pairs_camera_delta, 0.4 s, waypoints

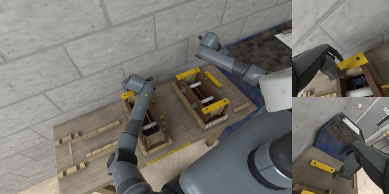R 440 -225 1001, 11 55 83, 95 -30 7, 42, tips 17 6 123, 27 86 125, 6 44 75, -13 40 67. L -77 -35 956, 9 56 83, 56 65 -50, 15, tips 17 -23 123, 25 -65 125, 6 -45 64, -14 -43 56. Base. Camera 931, -10 -57 -82

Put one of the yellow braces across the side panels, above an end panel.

R: position x=+0 y=+0 z=+0 grip=-1 thumb thumb_x=+0 thumb_y=+1 thumb_z=+0 index index_x=-1 index_y=+0 index_z=+0 middle middle_x=+0 middle_y=+0 middle_z=+0 ring ring_x=+0 ring_y=+0 ring_z=+0 | L: position x=-1 y=+5 z=+7 rotation rx=-0.5 ry=-0.7 rz=-0.2 grip=-15 thumb thumb_x=+3 thumb_y=-16 thumb_z=-4 index index_x=-1 index_y=+15 index_z=-5 middle middle_x=+0 middle_y=+0 middle_z=+1 ring ring_x=+0 ring_y=+0 ring_z=+0 | base forward=+0 left=+0 turn_left=+0.0
